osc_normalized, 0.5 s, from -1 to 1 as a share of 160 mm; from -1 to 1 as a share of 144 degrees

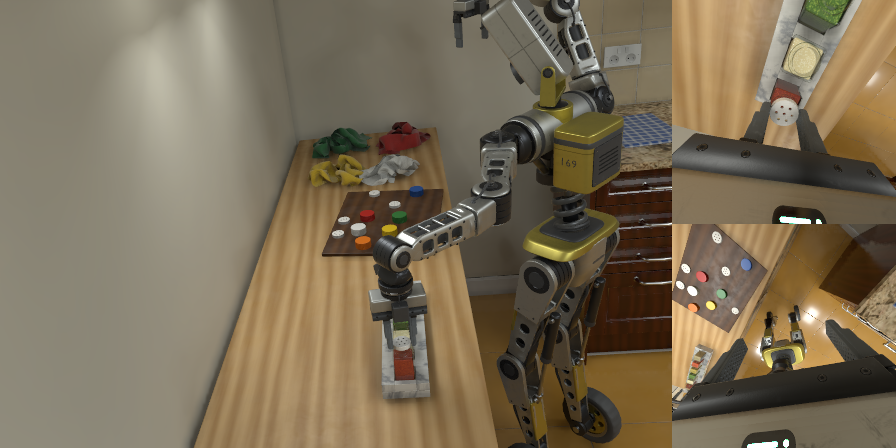R 390 -104 518, 0 0 -100, 0 -100 0, 110. L -106 758 126, 0 0 -100, -59 -81 0, 37. Base. Camera -936 1505 974, 72 -54 -45, -64 -75 -13

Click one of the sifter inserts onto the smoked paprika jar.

[0.000, 0.000, 0.000, 0.000, 0.000, 0.000, -1.00, -0.002, -0.001, -0.025, 0.000, 0.000, 0.000, 0.51, 0.000, 0.000, 0.000]
